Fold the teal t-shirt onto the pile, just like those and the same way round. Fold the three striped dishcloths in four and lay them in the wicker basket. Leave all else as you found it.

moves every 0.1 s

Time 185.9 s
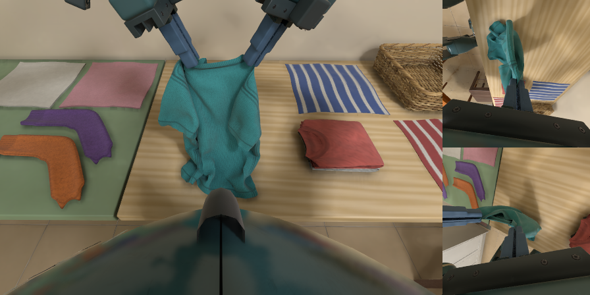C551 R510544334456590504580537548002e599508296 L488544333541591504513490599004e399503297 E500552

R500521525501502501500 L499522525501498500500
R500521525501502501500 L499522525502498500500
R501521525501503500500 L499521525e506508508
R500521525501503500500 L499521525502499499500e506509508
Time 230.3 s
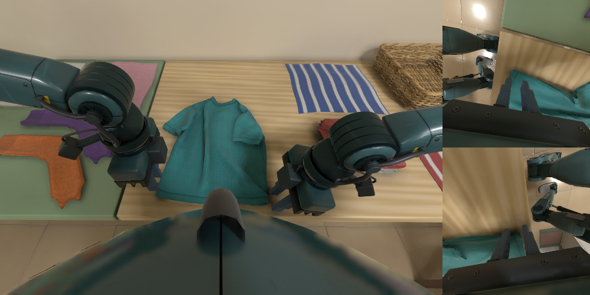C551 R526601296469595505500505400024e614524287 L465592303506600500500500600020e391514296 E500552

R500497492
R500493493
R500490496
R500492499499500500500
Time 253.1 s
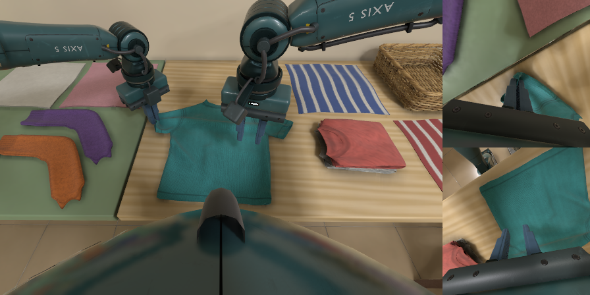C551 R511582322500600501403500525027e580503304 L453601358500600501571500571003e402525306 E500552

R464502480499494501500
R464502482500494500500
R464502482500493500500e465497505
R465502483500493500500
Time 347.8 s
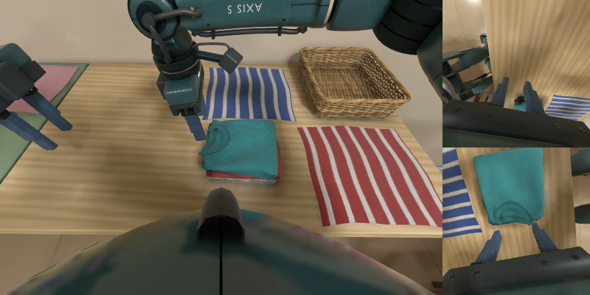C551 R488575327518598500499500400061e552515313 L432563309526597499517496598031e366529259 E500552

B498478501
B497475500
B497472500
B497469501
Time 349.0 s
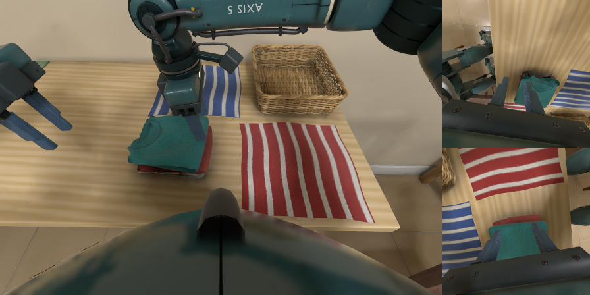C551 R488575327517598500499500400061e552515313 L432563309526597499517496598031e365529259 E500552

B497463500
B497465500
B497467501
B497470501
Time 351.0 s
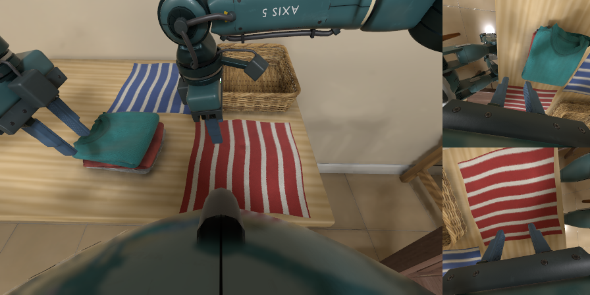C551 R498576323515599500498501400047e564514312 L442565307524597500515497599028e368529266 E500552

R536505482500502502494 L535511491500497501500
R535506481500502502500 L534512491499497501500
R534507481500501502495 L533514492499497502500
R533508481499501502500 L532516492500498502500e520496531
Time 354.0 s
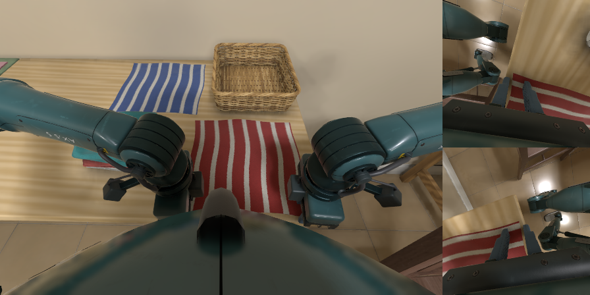C551 R539601291508600504487505401029e608528294 L481601293507600504498497600028e405539307 E500552

R500503500 L500504500
R500505500 L500506500
R500505500 L500506500
R500504500 L500505500
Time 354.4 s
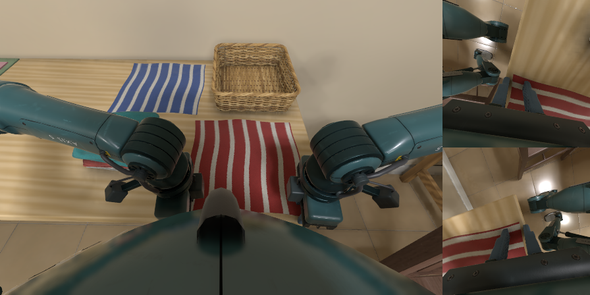C551 R540602291508600504487505401028e608529294 L481602293507600504498496600028e405540308 E500552

hold
R500504500500501499500 L500503500
R500503500
R500502500 L500502500
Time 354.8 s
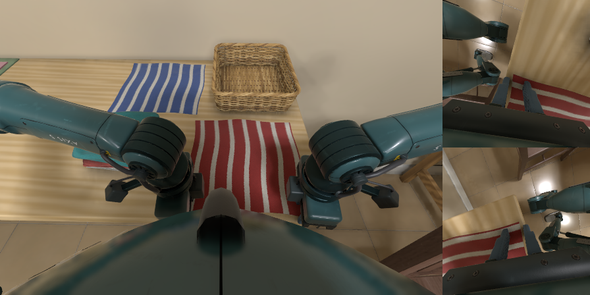C551 R539602291509600504487505401028e608529294 L481602293507600504498497600028e405540308 E500552

hold
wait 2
R500502501500500500495 L500502501500500500496
R500502502 L500502502
R501501504501500500492 L500502503500500500492
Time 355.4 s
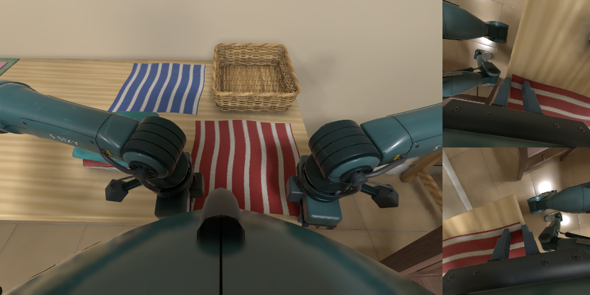C551 R539602292509600504487505401020e608529295 L481602293507600504498497600020e405540308 E500552

R501502505 L500502504
R501502503500500500493 L499502503500500500492
R501502504 L499502503
R501502503500500500497 L499502503500500500497
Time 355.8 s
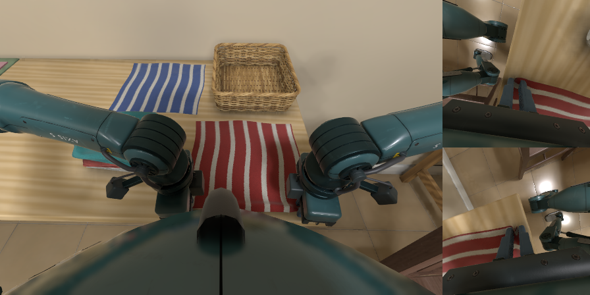C551 R540602293508600504487505401009e608529294 L481602294507600504498496600009e404540307 E500552

R501502503 L499502504
R501502503499500500497 L499502504499499500497
R501502503 L499502503
R501502502 L500503502500500501500
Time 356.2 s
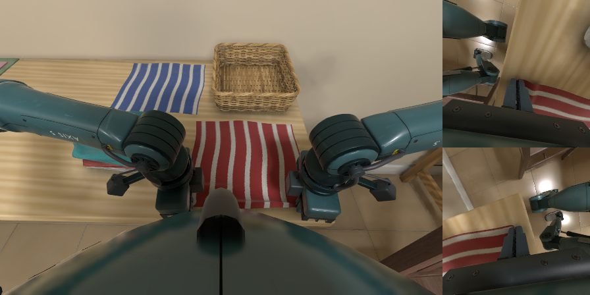C551 R540602294508600504487505401003e608529294 L481602295507600503497497600004e404540307 E500552

L500502502
R501502501500500499495 L499502502500500500500
hold
hold
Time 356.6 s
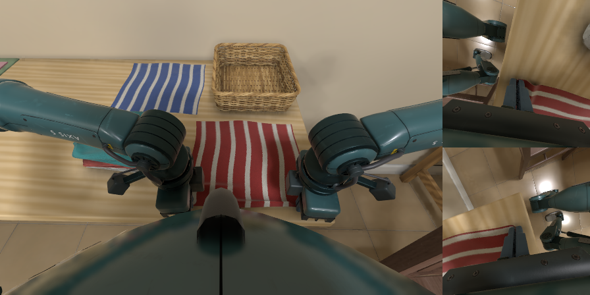C551 R540602294508600504487505401002e608529294 L481602296507600504498497600004e404540307 E500552

L500503500
hold
L499502500
hold
hold
hold
hold
L500503500
hold
hold
L499502500
hold
hold
hold
hold
L500503500
hold
hold
L499502500
hold
hold
hold
L500503500
hold
hold
L499502500
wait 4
L500503500
hold
hold
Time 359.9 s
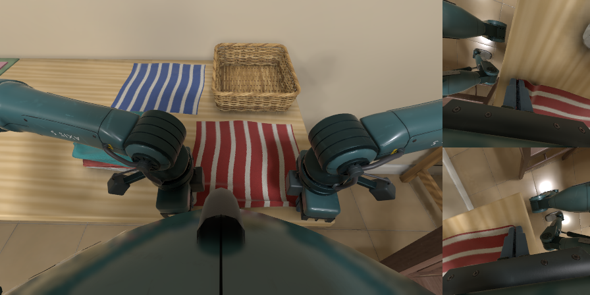C551 R540602294508600504487505401002e608529294 L481602296507600504498497600004e404540307 E500552

L499502500
R501503501
hold
R501502501
hold
L500503500
R501502500
L499502500
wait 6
L500503500
hold
hold
hold
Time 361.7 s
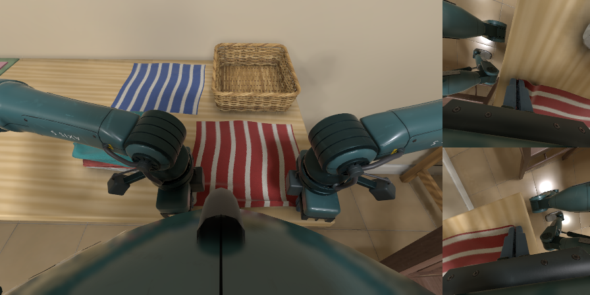C551 R540602294508600504487505401002e608529294 L481602296507600504498497600004e404540307 E500552

R501498501 L499498501
R501493502499499500500 L500493502499501500500
R501489503498498500500 L500488503498502500495
R501487503498498499500 L500486502
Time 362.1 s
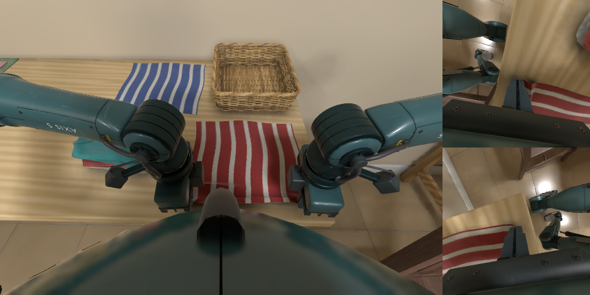C551 R540599295508600502489503401002e609527293 L481598296507600502499498600002e404538307 E500552

R500486503498497499500 L500486502499501500500
R500486503498497500500 L500486502499502500500
R500487502498498500500 L500487503
R500490502 L500489503499501501500
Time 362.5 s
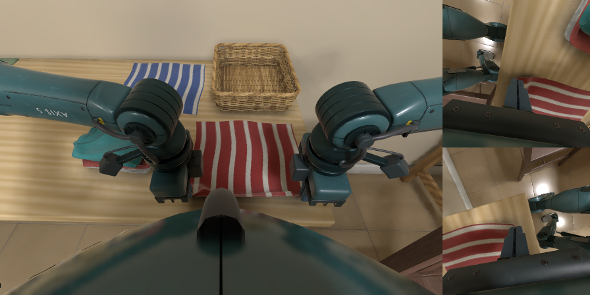C551 R540593296508600500492501400002e609524292 L481593297507600501501499600002e403535307 E500552

R500494502499499499500 L500494501
hold
hold
hold
R500496500 L500495501
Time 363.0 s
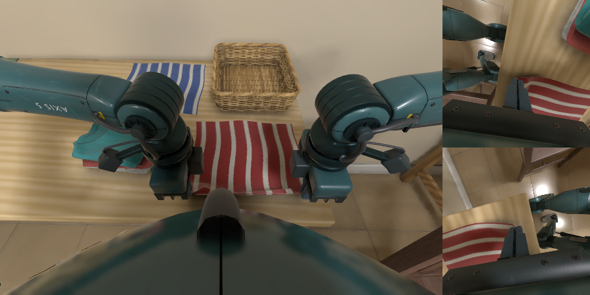C551 R540592297509600500493500400002e609523292 L481592298506600500501500600002e404534307 E500552

R500491501 L500489501
R500485502 L500482502
R500481504 L500478503499500500500
R500479505e503486496 L500475504
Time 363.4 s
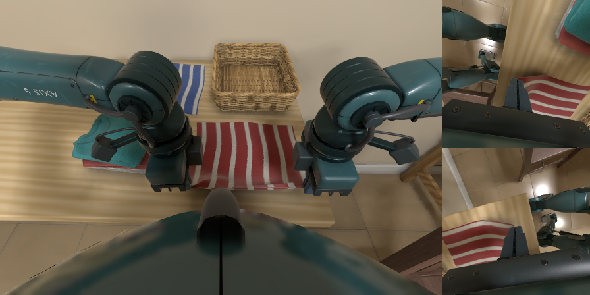C551 R540586297509600500493500400002e609521292 L482585298507600500501500600002e403531307 E500552

R500479506500499501500 L500475505499500499500
R500478507499499501500 L500475506
R500478508498499501500 L500475507498500500500
R500478510497499502500 L501475509496500500500
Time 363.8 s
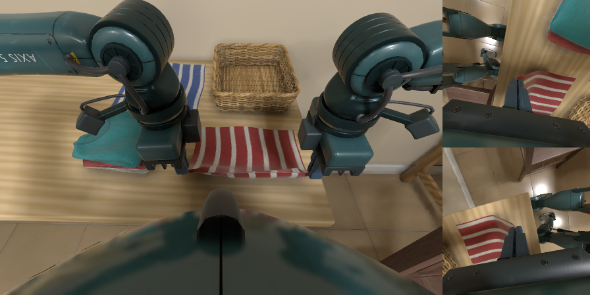C551 R540577300508600499494499400002e610516290 L482574301507600498501501600002e403526306 E500552

R501480512496499502500 L501478511496500500500e501487499
R501487515496499502500 L500485514496500500500e502493500
R501494516496499502500 L500492517496500500500e502498501
R501498515497499502500 L500498517497500500500
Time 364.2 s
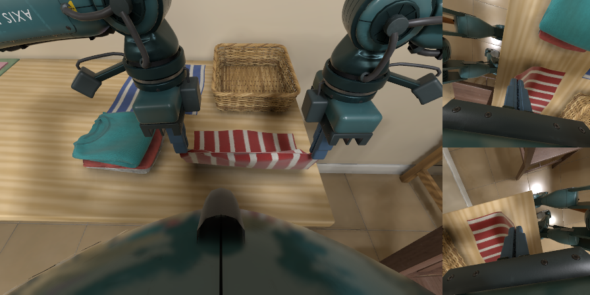C551 R540571306504600493496493400002e610516289 L482568307508599492501507600002e404523307 E500552

R501499513498499501500 L499500514498500501500
R500500508 L499500508
hold
L500500500
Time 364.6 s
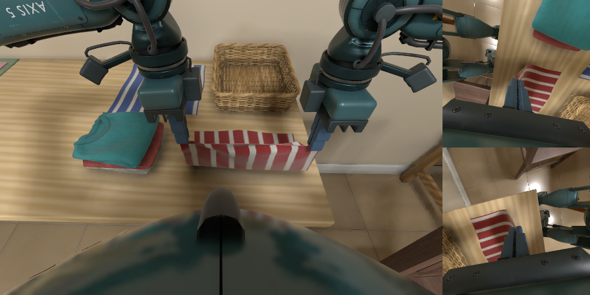C551 R540571310503600491497491400002e610516290 L482568311507599491501509600002e405523307 E500552

hold
hold
R501501504 L500501504
R501502508500500501500 L500502509500500499500
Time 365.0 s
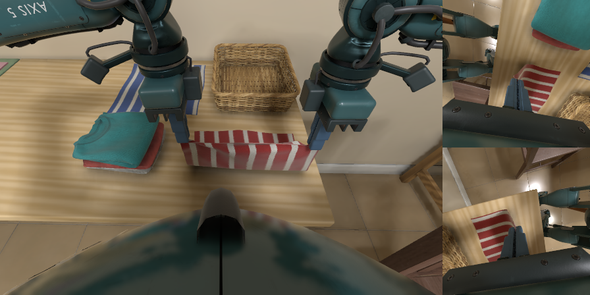C551 R540571310503600492497492400002e610516290 L482568312507599491501509600002e405523307 E500552

R501503513 L501504514499500499500
R501505517500500501500 L501505519499500499500
R502507520500500501500 L501507522499500499500
R502508521500500502500 L502508523500500498500
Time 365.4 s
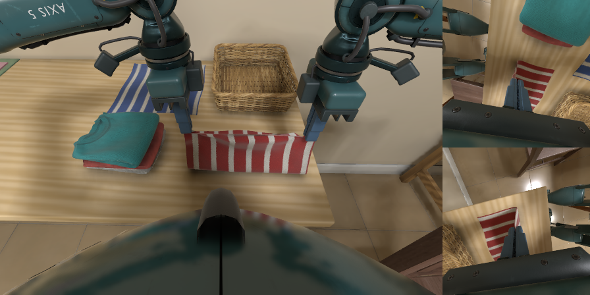C551 R541573318501600491497491400002e609518291 L483570320509599490501510599002e406525308 E500552

R502509520 L502510522500500498500
R502511519500500501500 L501511521499501499500
R502513518500500501500 L501513521
R502514517 L502515520499500500500
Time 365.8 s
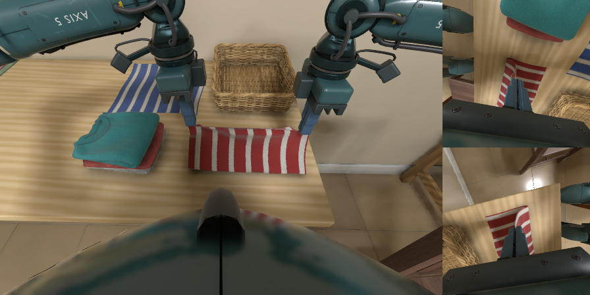C551 R542578326499600491497491400002e608521293 L484575329510599489502511599002e408529309 E500552

R502515517501500501500e496503504 L502517519499500500500
R501516516501500502500 L501518518499501500500
R501516514500500502500 L501519517499501500500
R501517513 L502519516499501500500
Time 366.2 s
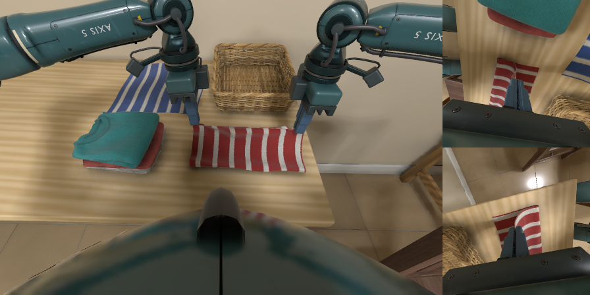C551 R542585333497600491497491400002e606523295 L485583337510599487503513599002e412532311 E500552

R502518513501500501500 L501520515498501500500
R502518512 L501521513498501500500
R502519511501500501500 L501522512498501499500
R501519510501500501500 L501522511
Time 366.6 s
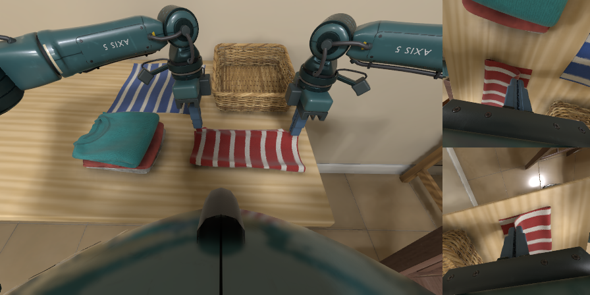C551 R543593338495600492497492400002e605527296 L485592343511598483505516599002e415537312 E500552

R501519507 L500522509499500500500
R501517505 L500520506
R500514503 L501516504
R500510502 L501511502
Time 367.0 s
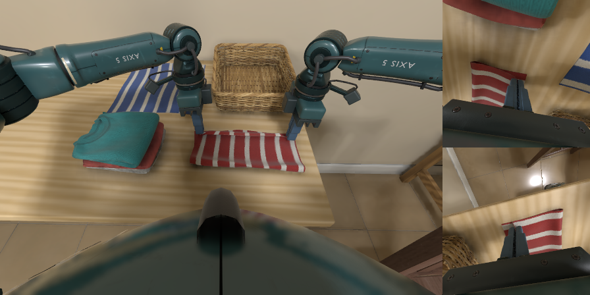C551 R543599340495600493497493400002e604531298 L486599345511598483505517598002e418541313 E500552

L500505501500501500500
hold
hold
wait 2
R500501502 L500500502
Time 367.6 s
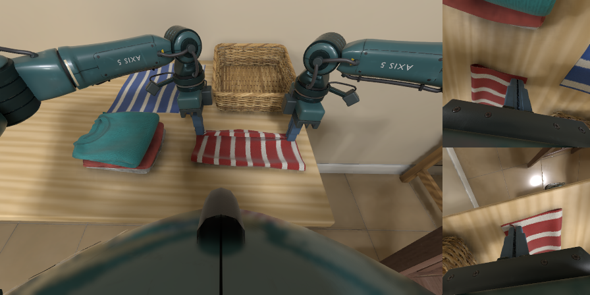C551 R543600340495600493497493400002e604531298 L486600346511598483505517598002e418542313 E500552

R500501504 L500501504
R500500505 L500501505500499501500
R500500506 L501500505
R500501506501500501500 L501500506
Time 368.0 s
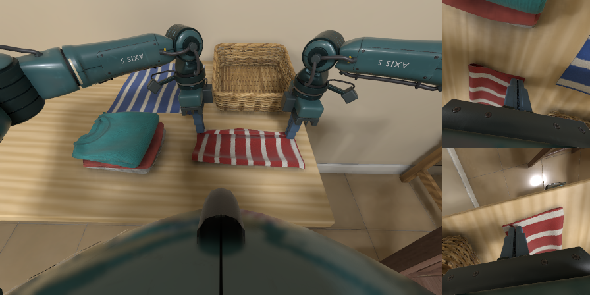C551 R543600342495600493497493400002e603531299 L486600348510598483504517598002e420542313 E500552

R500501505 L500500505
L500500503
hold
hold
hold
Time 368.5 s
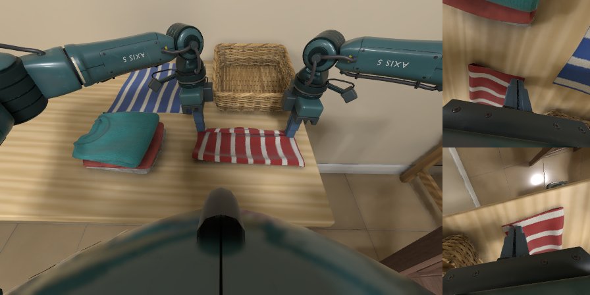C551 R543600343494600494497493400002e603532299 L486600349510598483504517598002e421542313 E500552

R500501502504500499510 L500501502504500498510
R500501504508500499513 L500501504508500496514
R500501504507500499500 L500501504507499497500
R500500504503500500509 L500500504503499499508
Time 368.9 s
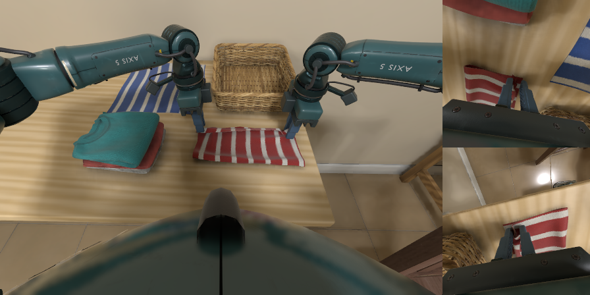C551 R543600344495600501497501400015e604531298 L486600350514599491504509600016e417542312 E500552

R500500504500500500500 L500501504
R500500504 L500501504
R500500505 L500500505
R500500507 L500500506
